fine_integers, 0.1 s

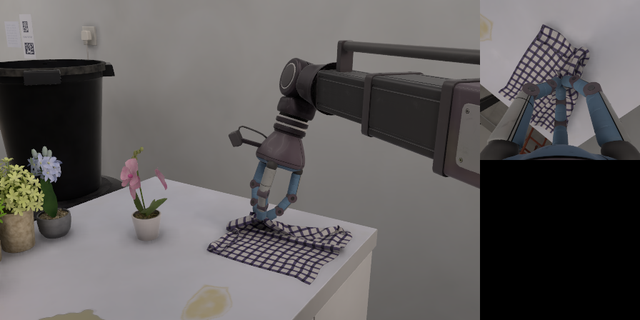R 707 172 1034, -10 32 -94, 81 -53 -27, 2, tips 0 -6 147, 9 6 148, -9 7 147. Camera -77 369 1367, 94 -18 -28, -19 -98 0
70687,17247,103357,-24819,-12993,-820,226,0,-562,14736,912,595,14788,-856,671,14663

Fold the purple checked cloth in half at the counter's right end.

71678,16899,104192,-24946,-10650,-732,390,0,959,13888,-1031,-598,13503,772,-387,13622
